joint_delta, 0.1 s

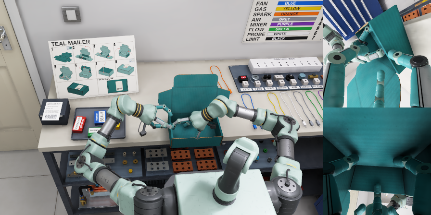R joints 78 30 -79 103 -112 69 83, 509 23 850, 10 61 -79, -86 45 24, 81, tips 0 -49 145, 36 24 144, -45 27 145. L joints 56 39 -39 97 -98 91 107, 509 90 925, -2 -87 -49, 2 49 -87, 54, tips 0 34 147, 35 -8 145, -33 -9 145. Torso joints 246. Base. Camera -382 265 1977, 68 -10 -73, -10 -99 4

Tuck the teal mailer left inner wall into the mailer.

R578470456504452599596419t500539489i459473482m547472481 L574528462537464554518498t500500500i495493502m504493501 B500500500
